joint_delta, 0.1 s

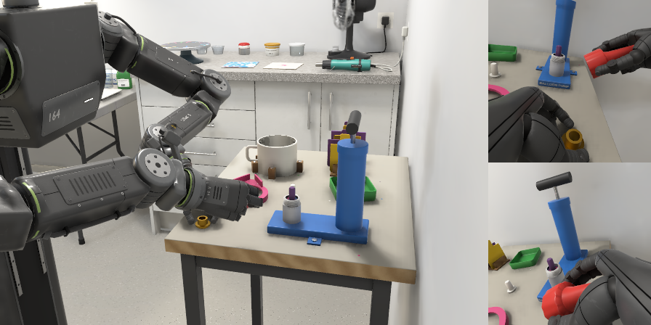R joints 57 59 -85 125 -163 29 -60, 462 -57 932, 3 81 -58, 100 -4 0, 32, tips 13 13 105, 20 58 105, 6 58 106, -8 36 47, -18 35 43. L joints 52 39 -103 132 -15 -69 146, 376 -19 866, 19 -74 -65, -97 -26 1, 18, tips 13 -18 104, 13 -61 105, 6 -37 59, -8 -34 53, -18 -34 47. Torso joints 721. Base. Camera 656 -796 1292, -23 91 -36, 97 23 -3

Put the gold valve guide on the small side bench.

R500500500500499500500485t502523495i498487496m500490497r500499501l500500500 L500500500500500500500501t500501500i500500500m499500503r500500503l500500501 B500500500
